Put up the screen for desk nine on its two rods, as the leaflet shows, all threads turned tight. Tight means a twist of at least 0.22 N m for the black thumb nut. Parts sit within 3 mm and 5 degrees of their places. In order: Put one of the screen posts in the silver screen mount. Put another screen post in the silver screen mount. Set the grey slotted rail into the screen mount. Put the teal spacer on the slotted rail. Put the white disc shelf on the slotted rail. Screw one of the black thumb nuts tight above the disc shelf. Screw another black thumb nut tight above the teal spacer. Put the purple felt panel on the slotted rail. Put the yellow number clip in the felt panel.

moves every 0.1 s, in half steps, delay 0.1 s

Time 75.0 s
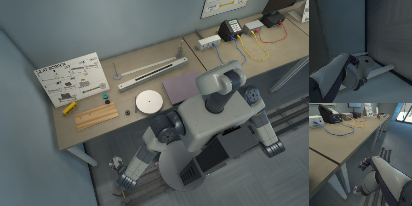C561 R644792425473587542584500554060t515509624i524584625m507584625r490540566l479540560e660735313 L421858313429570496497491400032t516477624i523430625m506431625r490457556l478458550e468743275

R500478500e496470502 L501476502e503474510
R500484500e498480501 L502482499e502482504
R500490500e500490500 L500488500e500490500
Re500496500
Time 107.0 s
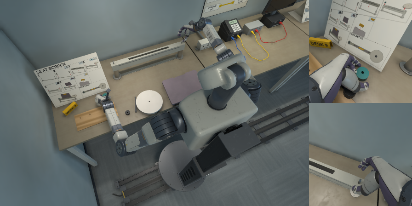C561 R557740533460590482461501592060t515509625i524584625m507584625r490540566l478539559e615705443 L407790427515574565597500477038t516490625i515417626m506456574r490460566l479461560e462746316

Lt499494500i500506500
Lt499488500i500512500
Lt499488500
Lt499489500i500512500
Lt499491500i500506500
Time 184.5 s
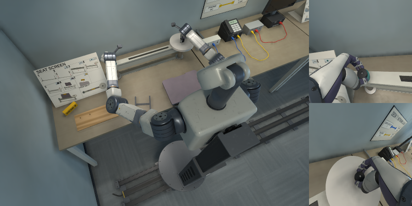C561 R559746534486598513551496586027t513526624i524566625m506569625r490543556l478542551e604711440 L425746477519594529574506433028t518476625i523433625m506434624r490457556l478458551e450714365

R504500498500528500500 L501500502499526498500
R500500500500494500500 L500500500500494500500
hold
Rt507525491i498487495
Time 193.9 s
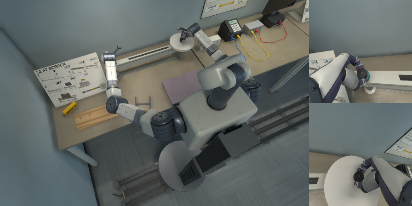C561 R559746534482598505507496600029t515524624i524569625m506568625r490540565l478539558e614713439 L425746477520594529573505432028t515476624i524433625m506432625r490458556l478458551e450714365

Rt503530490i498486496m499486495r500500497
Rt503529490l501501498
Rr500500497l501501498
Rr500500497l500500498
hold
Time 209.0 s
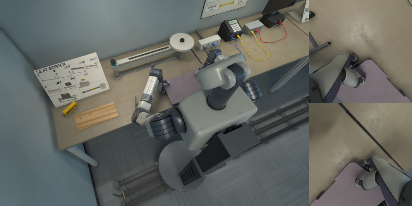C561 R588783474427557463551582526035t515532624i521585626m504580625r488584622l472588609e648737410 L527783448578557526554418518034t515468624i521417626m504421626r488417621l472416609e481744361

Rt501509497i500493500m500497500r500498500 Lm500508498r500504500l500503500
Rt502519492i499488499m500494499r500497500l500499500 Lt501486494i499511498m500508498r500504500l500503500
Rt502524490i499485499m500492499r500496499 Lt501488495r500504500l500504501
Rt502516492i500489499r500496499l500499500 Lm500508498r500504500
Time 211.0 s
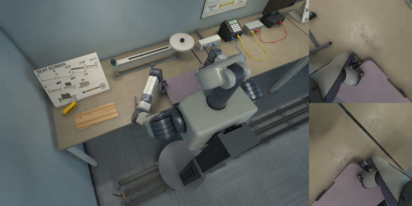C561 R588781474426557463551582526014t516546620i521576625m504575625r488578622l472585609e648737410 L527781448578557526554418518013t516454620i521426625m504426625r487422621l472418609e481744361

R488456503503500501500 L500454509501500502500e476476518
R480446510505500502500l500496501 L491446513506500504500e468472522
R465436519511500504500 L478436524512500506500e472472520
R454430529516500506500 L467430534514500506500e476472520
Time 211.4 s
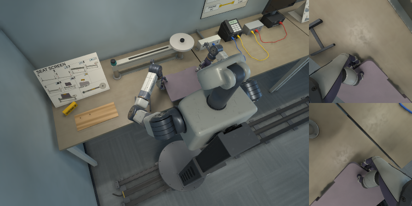C561 R586771476426557465549582528014t516546620i521576625m504575625r488578622l472585609e649736412 L525771450577557528556418515013t516454620i521426625m504426625r487422621l472418609e476740363

R443424539521500507500 L457424543520500508500e475468521
R437422544524500508500i499489499m501491497l500498500 L448422548523500511500
R433420546525500510500 L445420551526500512500
R431420547527502509500 L443418552528500511500
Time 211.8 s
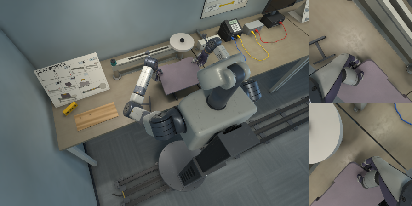C561 R575756485422557474544580541014t516546620i521576625m504575625r488578622l472585609e644733418 L514756459573558536561421502013t516454620i521426625m504426625r487422621l472418609e470734367

R431422547527502509500 L444422549528498511500t503486494r500503500l499502500
R429422546529500510500l500496501 L441424548528498511500e484474512
R428426544530500512500 L439426548530500512500
R426430540533500513500 L436428547531500514500
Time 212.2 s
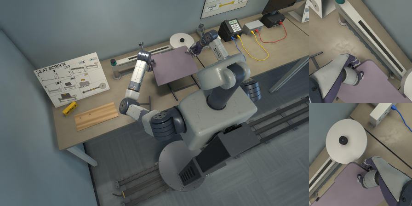C561 R562740496417554486538573557014t516546620i520576625m504575625r488578622l472585609e635730425 L500740470569554548567427487013t516454620i521426625m503426625r487422622l471418609e465728369

R426434540535502512500 L437432544534498515500m501510497r500504499l500503500
R426434540535502512500l500498500 L437434544534498515500
R426436540533502513500 L437438544534500515500
R427438542533502513500 L436440547534500515500l500504500
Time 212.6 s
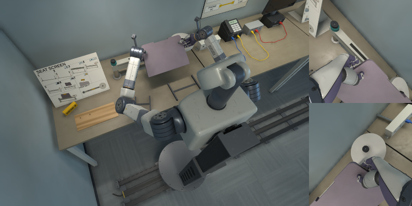C561 R547726506412548498531561573014t516546620i520576625m504575625r488578621l472585609e626728429 L486726480564548560574439470013t516454620i521426625m504426625r487423622l471419609e460723369

R428442544533502513500 L439442549533498513500
R429442546533502513500l500497501 L440442551533498513500
R431444547532502511500e452478516 L440444551531498514500
R431448547532502511500e452476516 L442446550530498512500
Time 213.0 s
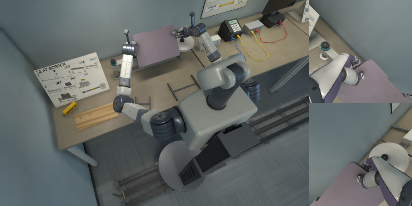C561 R533713516408538508526545585014t516546620i520576625m504575625r488578621l472585609e616725432 L471713490560539570579456457013t516454620i521426625m504426625r487423621l471420609e458720370

R440458540529502510500 L450458544528498511500
R448472534525502510500l501499500 L458472538525498510500t503486493l501504501
R460488524521502507500 L472490529521498507500
R473504513516502506500 L483502519516498506500
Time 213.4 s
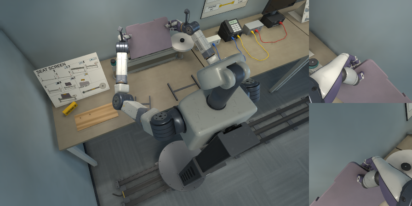C561 R522706525405528514523530593015t516546620i520576625m504575625r488578621l472585609e607721435 L460706499557529577582471450013t516454620i521426625m504426625r487423621l472420609e457716372

R484512503511502504500 L495512509511498504500l500502500e500506496
R492514497 L503514501505498502500e499508494
R496510495503502501500 L506510499503498501500
hold
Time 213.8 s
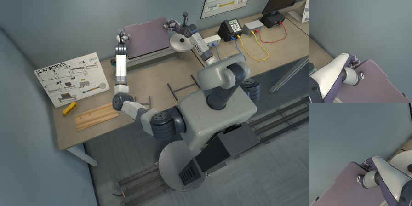C561 R519709527405525516522525594015t516546620i520576625m504575625r488578621l473585609e606723433 L458709501556526578582476449013t516454620i521426625m504426625r487423621l472419609e457717371

hold
hold
R494502496504502498500 L504504498504498500500
R491506495506502499500 L503510496506498499500
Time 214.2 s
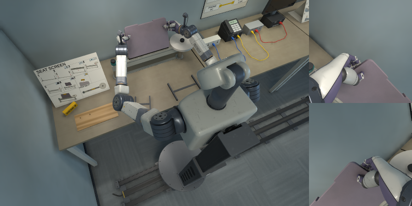C561 R520709527404524516522524594015t516546620i520576625m504575625r488578621l473585609e606723433 L458709501556526579583477449013t516454620i521426625m504426625r487423621l472419609e457718371

R491510495 L501512497
R494508496 L503508501
R495508498 L504506503
R494506501 L504506505
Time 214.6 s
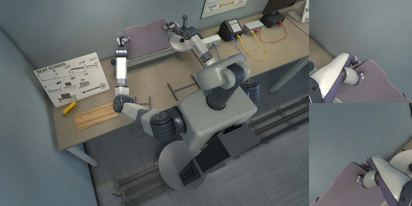C561 R519711526404524517522522595015t516546620i520576625m504575625r488578621l473585609e606725432 L458712500556524579583477448013t516454620i521426625m504426625r487423621l472419609e458720370

R493504503502502499500m500491497l499498500 L503504507
R493502503504502500500 L503502507503498501500
R493500499508502503500 L504498503508498503500
R497500493511502504500l500497501 L507498497511498504500
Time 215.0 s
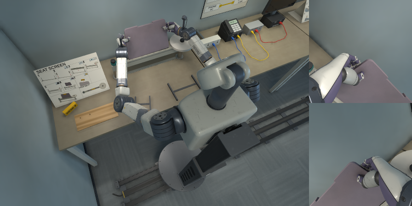C561 R519712527404523517522521595015t516546620i520576625m504575625r488578621l472585609e605725432 L457713501556523580583479448013t516454620i521426625m504426625r487423621l472419609e458720370

R501500479514502506500 L513496485516500506500
R507500468520502508500 L516498474520500508500
R509502463521502507500l500499500 L520500468522498509500
R509502464522502509500 L521500465524498508500
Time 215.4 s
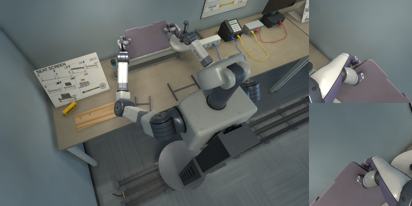C561 R520713523403516520522511597015t517546620i520576625m504575625r488577621l472584609e608730428 L459713497555517582584489446013t517454620i521425625m504426625r487423621l472420609e458725366

R509504464522502509500 L519504466521500507500
R507508468519502506500 L519508471519500506500
R502510477513502505500 L514510478513498505500
R501508484508502503500 L511508486507498501500
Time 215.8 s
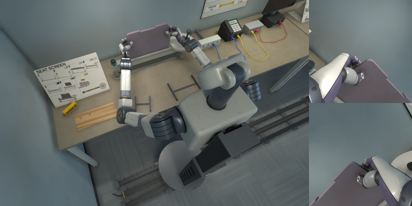C561 R523713516403508522521498598015t516546620i520576625m504575625r488577621l472584609e613738421 L462714490554508584584502446013t517454620i521425625m504426625r487423621l472419609e461733358

L510504493
L508500498502500499500
hold
hold
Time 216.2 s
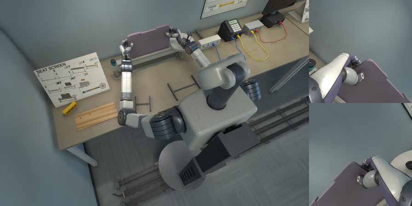C561 R524715515403507522521496598015t516546620i520576625m504575625r488578621l472584609e614740419 L462715489554507584584504446013t516454620i521425625m504426625r487423621l472419609e462735356

R495498498 L506498499
R496500497 L508502498
R496504495 L507506497
R496506495 L507510497501498497500
R496508497i501489498l501498500 L507510497
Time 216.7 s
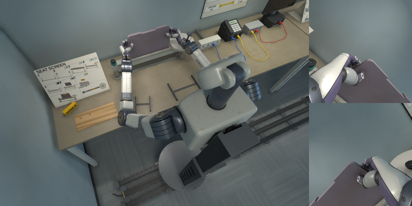C561 R524715515403507522521496598015t516546620i520576625m504575625r488578621l472585609e614740419 L462716489554507584584504446013t516454620i521425625m504426625r487423621l472419609e462736356

R496510497 L508512498
R495510498499500498500 L506512499
R493510499 L506510499
R496508500 L507510501
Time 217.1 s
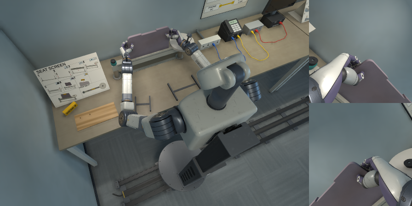C561 R524718515402507521521496598014t516546620i521575625m504575625r488578621l472585609e615740419 L463718489554506584584504446013t516454620i521425625m504426625r487422621l472419609e463737355

R495508498 L507508501
hold
hold
hold
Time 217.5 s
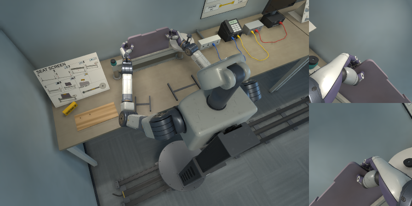C561 R524719514402507521521496598014t517546620i521575625m504575625r488578621l473585609e615740419 L463719489554506584584504446013t516454620i521425625m504426625r487422621l472419609e464737355

Rt501508497i500495500m500496499r500498500 Lt502493497i500506500m500505499r500502500l500502500
Rt499500500i500499500m500499500r499500500l499500500 Lt499500500i500501500m500501500r500500501l499500500
Rt500498500i500502500m500502500r500502500l500502500 Lt500502500i500498500m500498500r500498500l500498500
Rt500496501i500503500m500504500r500504500l500505500 Lt500504501i500496500m500496500r500496500
R496502500t499480503i500509500m500510500r501508500l500511498 Lt499521503i500491500m500491500r500490499l500491500
R498502501500502500500t499469504i500510500m500510500r500509500l500505499 Lt499529504i500490500m500490500l500491499
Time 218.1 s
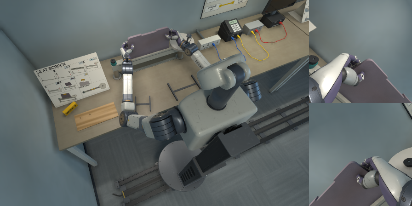C561 R524719514403507521521496598021t517543621i521580625m504578625r488581622l472589609e615740418 L463719489553506584584504446021t516457621i521421625m504422625r487419622l472415609e464738355

Rt499474502m500504500r500503500l500499501 Lt499523503i500493500m500496500r500497500l501497500
R500500500t499487501i500499500m500496500r500497500l500495502 Lt500513501i500501500m500503500r500504500l500503501
R503500501t499492500i500498500m500498500r500497500 L496502497t500509500i500501500m500502500r500503500l499499500
R508500503i500496500l500496501 L494502496i500504500r500502500l500502500
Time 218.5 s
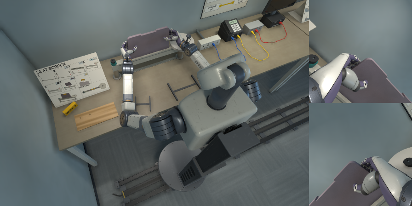C561 R523719515403507522522496598055t515515624i521586625m504583625r488585622l472590609e614741418 L463719489553506584584503446053t515484624i521414625m504417625r487415621l473412609e465738355

R517500507m500501500l500497500 L486500494t500505500i500502500l500501500
R528500511 L475500490l499500500
R538500506l500499500 L466500485l500501500
R548500493 L464500484l500501500
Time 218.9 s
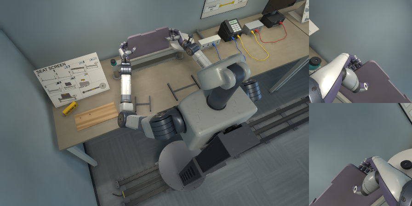C561 R528719516403507522522496597058t515511624i521584625m504583625r488584622l473587609e617740419 L459720487553506584584503446058t515489624i521416625m504416625r487416621l472412609e462737354

R550500474 L466498485
R547498455e553516468 L472498489l500501500
R538500446e547520459 L481500494
R528500448e532522460 L492500497
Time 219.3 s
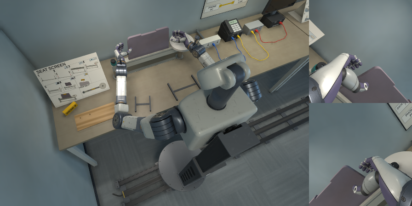C561 R538719509403507522522496597058t515511624i521584625m504583625r488584622l473586610e627742415 L453719484553506584584503446058t515489624i521416625m504416625r487416621l473414610e456734350

R517500461
hold
R501500497
hold
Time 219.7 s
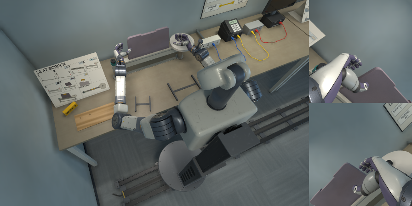C561 R541719503403507522522496597058t515511624i521584625m504583625r488584622l473586610e632746408 L452719484553506584584503446058t515489624i521416625m504416625r487416621l473414610e455733350

hold
hold
hold
B500502500
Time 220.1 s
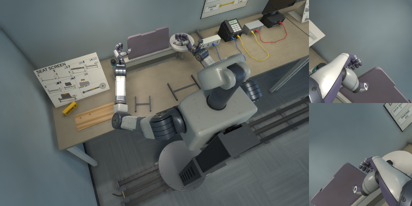C561 R541719503403507522522496597058t515511624i521584625m504583625r488584622l473586610e632745408 L452719484553506584584503446058t515489624i521416625m504416625r487416621l473414610e455733350

B500511500
B500526500
B500541500
B500552500
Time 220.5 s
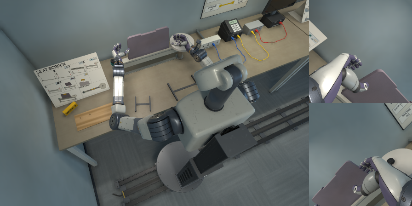C561 R536719501403506522522496598058t515511624i521584625m504583625r488584622l473586610e627745406 L447719482553506584584503446058t515489624i521416625m504416625r487416621l473414610e451733348

B500555500
B500553500
B500545500
R505502502 B500531500
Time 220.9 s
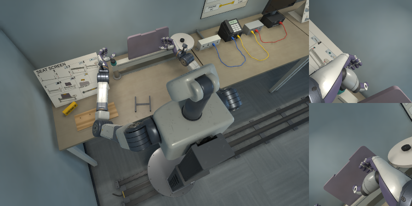C561 R513719491403507522522496598058t515511624i521584625m504583625r488584622l473586610e606745398 L424720472553506584584503446058t515489624i521416625m504416625r487416621l473414610e430733339

B500514500
hold
hold
hold
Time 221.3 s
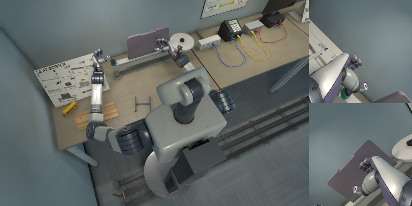C561 R508719489403507522522496597058t515511624i521584625m504583625r488584622l473586610e598745394 L419720470553506584584503446058t515489624i521416625m504416625r487416621l473414610e422733336

hold
hold
hold
hold
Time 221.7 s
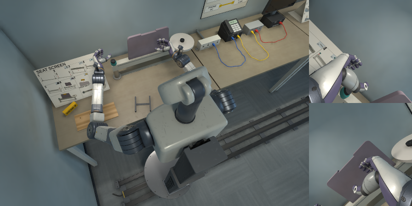C561 R508719489403507522522496598058t515511624i521584625m504583625r488584622l473586610e599745394 L419720470553506584584503446058t515489624i521416625m504416625r487416621l473414610e422733336

L503500501
hold
hold
L492504493496498500500t500495500i500505500m500505500r500505500l500503500
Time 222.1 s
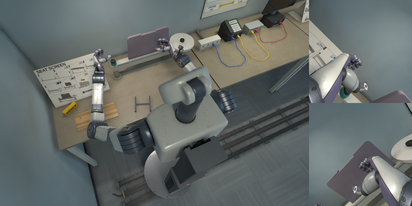C561 R508719489403507522522496598058t515511624i521584625m504583625r488584622l473586610e599745394 L419720470553506584584503446058t515489624i521416625m504416625r487416621l473414610e422733336

L485508483492498502500l500504500
L472516465486494503500t500495500i500505500m500505500r500505500
L459522447478492504500t500498500i500501500m500501500r500504500l500504500
L442532430469490504500t501489499i500506500m500503499
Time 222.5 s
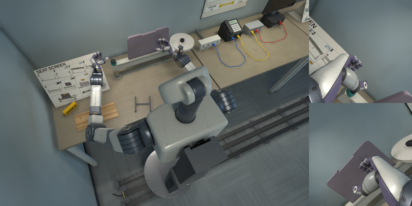C561 R508719489403507522522496598058t515511624i521584625m504583625r488584622l473586610e599745394 L415723465550513585586500449048t515485624i521422625m504422625r487421622l473418610e421733332

L430536420465488506500t500497500i500502500m500502500
L426542416463488507500t500489498i500507499m500505499e448464430
L425544419461492508500t499504500i500499500m500501500e446450435
L420548423461496510500m500499500e451442444
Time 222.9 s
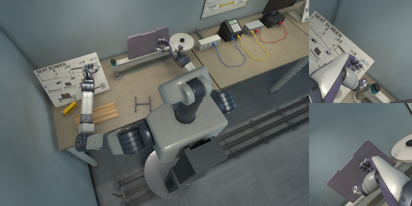C561 R508719489403507522522496598058t515511624i521584625m504583625r488584622l473586610e599745394 L400732447542537583590491458035t515476623i521427625m504425625r487423622l473421610e412729318

L420550427464500513500t500507501
L417552429467504514500t500503501
L416554432469508515500
L418552431477512516500
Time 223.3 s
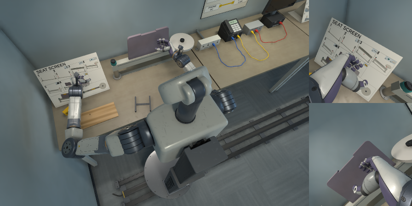C561 R508719489403507522522496598058t515511624i521584625m504583625r488584622l473586610e599745394 L382744431538561569591489460044t515483624i521424625m504423625r487423622l473421610e403718307

L419554428483512515500
L418556427486512513500
L420556426491514513500
L420556426492516515500
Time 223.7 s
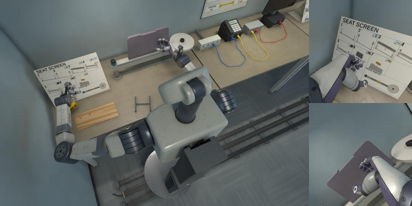C561 R508719489403507522522496598058t515511624i521584625m504583625r488584622l473586610e599745394 L364756415537573558588493453044t515483625i521424625m504423625r487423622l473421610e400711300

L420554426492514515500
L427550431493514512500
L438546441494512510500
L451536453494510510500
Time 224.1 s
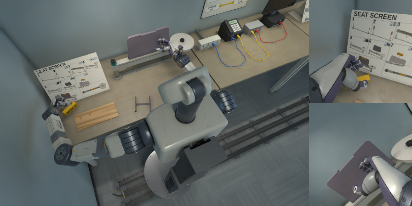C561 R508719489403507522522496598058t515511624i521584625m504583625r488584622l473586610e599745394 L348767399536579550583498444044t515483625i521424625m504423625r487423622l473421610e400711297

L466526467495506509500
L483512484498504505500
L496506495
hold
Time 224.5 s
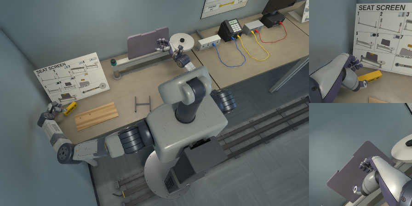C561 R508719489403507522522496598058t515511624i521584625m504583625r488584622l473586610e599745394 L342772393534582546580500441044t515483625i521424625m504423625r487423622l473421610e401714300

hold
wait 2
L502506504
L505516506
L511530513
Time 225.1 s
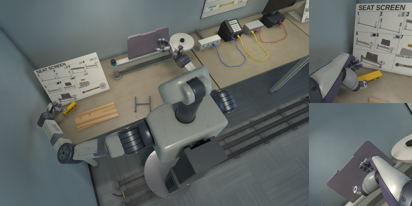C561 R508719489403507522522496598058t515511624i521584625m504583625r488584622l473586610e599745394 L342772393534582546580500441044t515483625i521424625m504423625r487423622l473421610e401715300

L514540515
L514542520
L513542518
L511534514
